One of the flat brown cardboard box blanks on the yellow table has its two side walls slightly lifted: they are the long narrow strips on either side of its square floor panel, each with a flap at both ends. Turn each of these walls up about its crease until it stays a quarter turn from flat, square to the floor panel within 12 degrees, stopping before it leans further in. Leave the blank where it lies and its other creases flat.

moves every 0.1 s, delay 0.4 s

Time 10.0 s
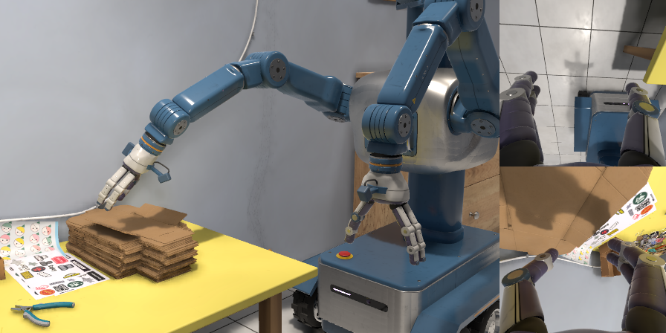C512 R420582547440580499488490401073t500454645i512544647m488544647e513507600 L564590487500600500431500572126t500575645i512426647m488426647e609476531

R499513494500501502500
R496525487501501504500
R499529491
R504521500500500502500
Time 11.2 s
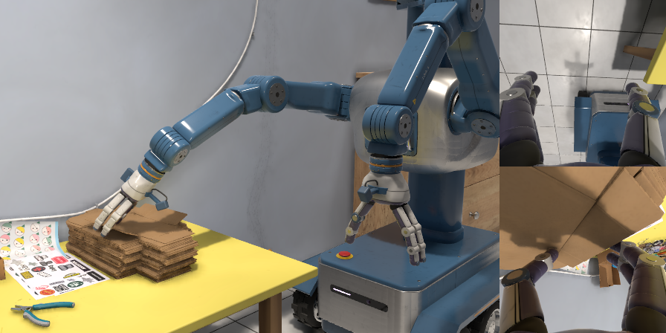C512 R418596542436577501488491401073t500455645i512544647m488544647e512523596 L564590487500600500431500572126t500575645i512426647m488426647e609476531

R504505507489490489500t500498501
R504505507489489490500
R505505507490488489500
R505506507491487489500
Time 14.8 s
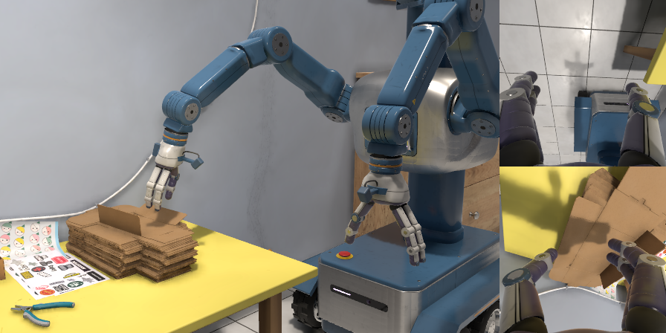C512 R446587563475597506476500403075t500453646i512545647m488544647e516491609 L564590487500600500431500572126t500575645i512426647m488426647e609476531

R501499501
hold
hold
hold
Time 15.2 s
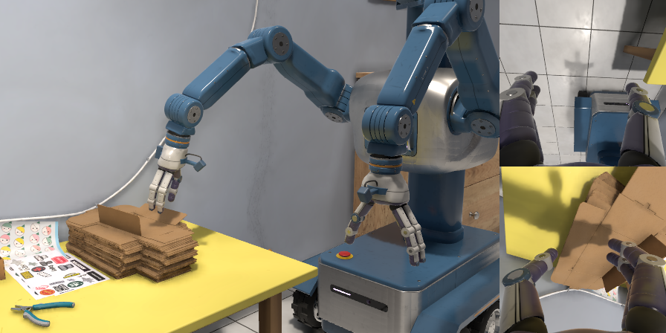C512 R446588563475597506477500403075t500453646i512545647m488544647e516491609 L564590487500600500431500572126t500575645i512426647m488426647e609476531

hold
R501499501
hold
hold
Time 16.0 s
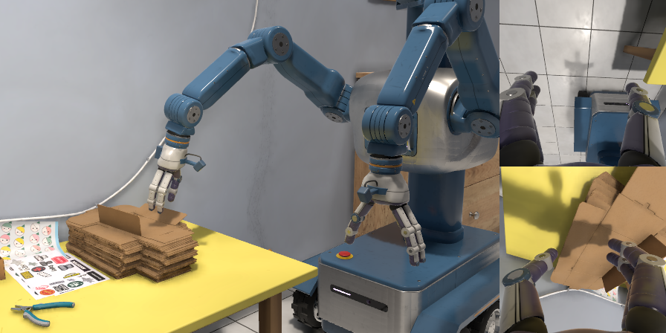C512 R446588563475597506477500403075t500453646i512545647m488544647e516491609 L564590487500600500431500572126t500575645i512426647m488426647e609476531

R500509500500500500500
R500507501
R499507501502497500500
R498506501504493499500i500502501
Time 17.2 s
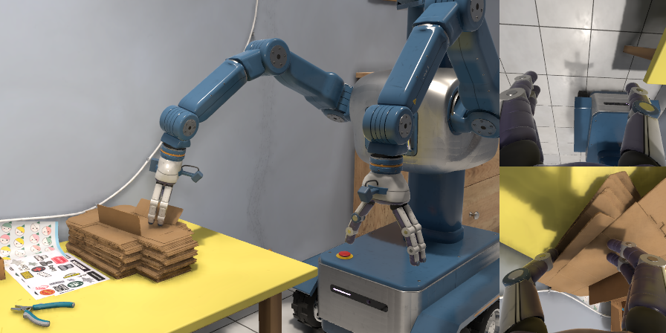C512 R443594561473596512505514401073t500454646i512543646m488544647e514500604 L564590487500600500431500572126t500575645i512426647m488426647e609476530

R497506501503486501500i500506502
R498506502502490501500
R500507502502494500500i500506502
Ri500507502
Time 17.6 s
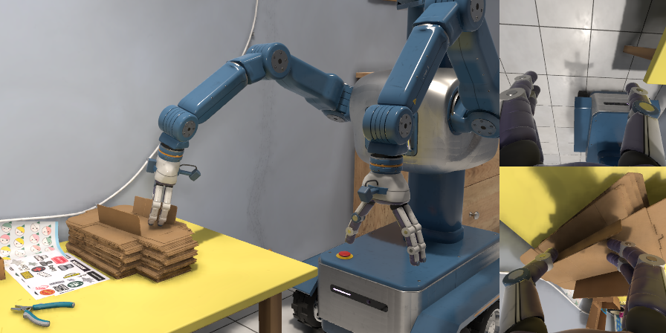C512 R441593559469594512528521406073t500454646i512543646m488544647e514502603 L564590487500600500431500572126t500575645i512426647m488426647e609476530

R501507503
hold
Ri500508501
R502506503
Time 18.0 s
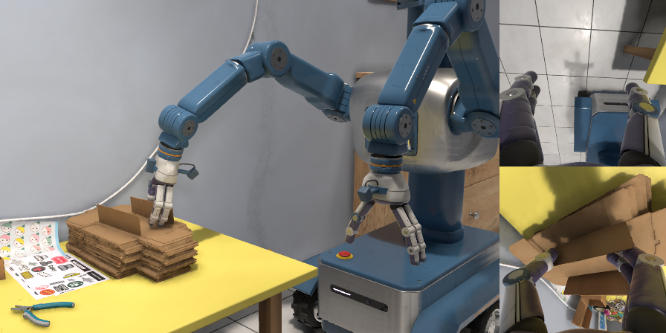C512 R440593559468594509537521409073t500454646i512543647m488544647e514501603 L564590487500600500431500572126t500575645i512426647m488426647e609476530

R502499503i500508500
R503489504
R503477503
R502467503t500493500i500507499m500508500
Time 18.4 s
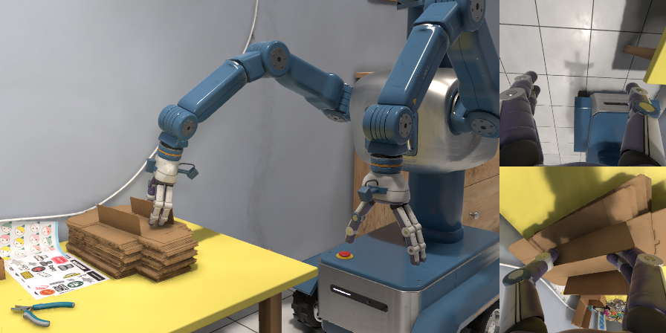C512 R440593559468594509537521410073t500454646i512544647m488544647e514501604 L564590487500600500431500572126t500575645i512426647m488426647e609476530

R503459503t500481500i500515499m500520500
R504456504t500474500i500522499m500528500
R507458507t500479500
R510464511t500489500
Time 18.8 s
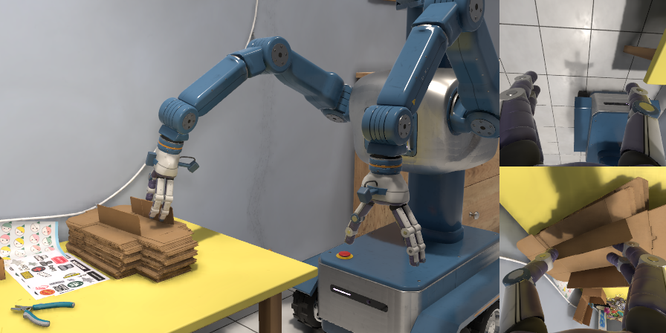C512 R440585560468594511537523410079t500453646i512552647m488546647e516496605 L564590487500600500431500572126t500575645i512426647m488426647e609476531

R511476512t500494499
R509486511t500497499m500501500
R506494507
hold
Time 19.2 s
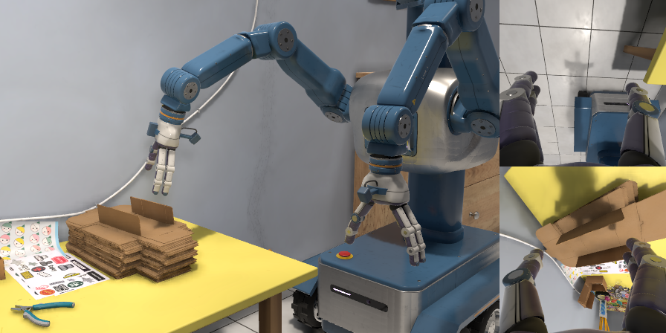C512 R443568562468594511537523410126t500427646i512573646m488573647e520486609 L564590487500600500431500572126t500575645i512426647m488426647e609476531

hold
hold
hold
hold
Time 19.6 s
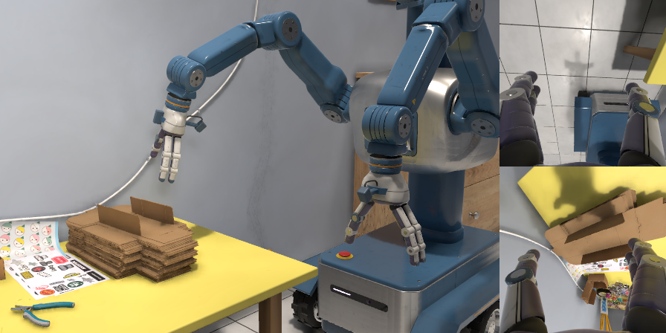C512 R445565565468594511537523410126t500425645i512574646m488574647e522482612 L564590487500600500431500572126t500575645i512426647m488426647e609476531

hold
hold
hold
hold
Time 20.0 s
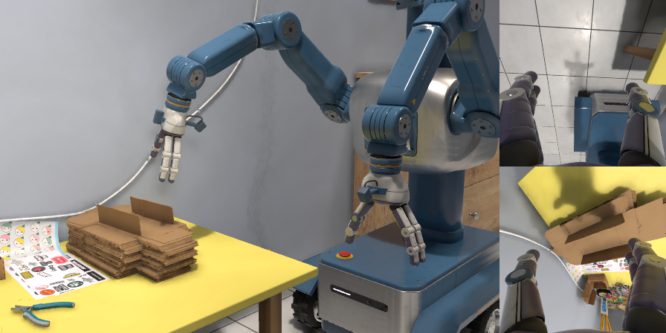C512 R445565565468594511537523410126t500424645i512574646m488574647e522482612 L564590487500600500431500572126t500575645i512426647m488426647e609476531

hold
hold
hold
hold
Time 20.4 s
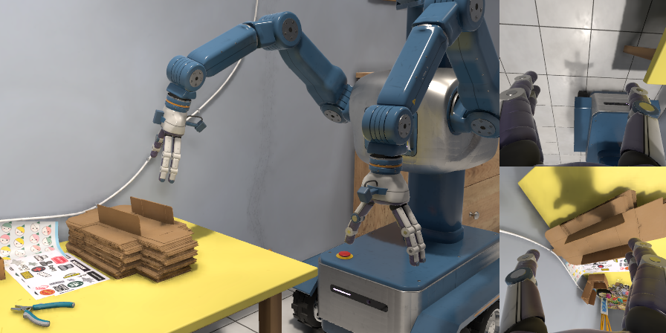C512 R445565565468594511537523410126t500424645i512574646m488574647e522482612 L564590487500600500431500572126t500575645i512426647m488426647e609476531

hold
hold
hold
hold
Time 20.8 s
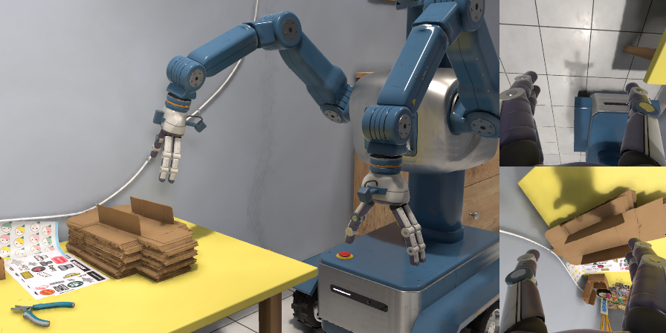C512 R445565565468594511537523410126t500424645i512574646m488574647e522482612 L564590487500600500431500572126t500575645i512426647m488426647e609476531

hold
hold
hold
hold
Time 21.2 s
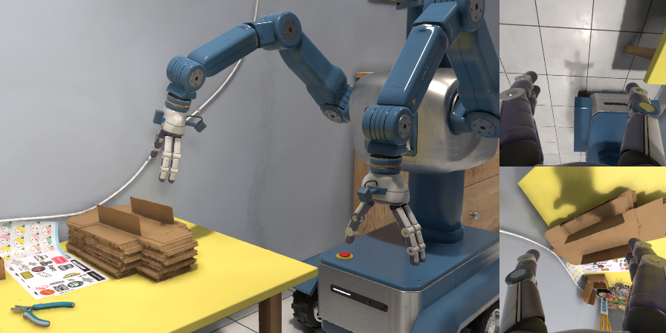C512 R445565565468594511537523410126t500424645i512574646m488574647e522482612 L564590487500600500431500572126t500575645i512426647m488426647e609476531

done
